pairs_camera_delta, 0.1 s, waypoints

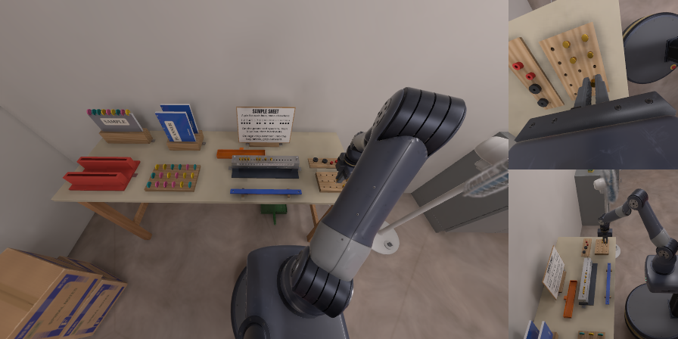R 392 44 781, 0 62 79, -1 79 -62, 10. Base. Head 0 52. Camera 723, 0 -62 -79

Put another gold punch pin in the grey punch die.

position x=-40 y=-22 z=+1 rotation rx=-0.2 ry=-0.1 rz=+0.2 grip=-10 | base forward=+0 left=+1 turn_left=+0.0 | head pan=-0.1 tilt=+0.0
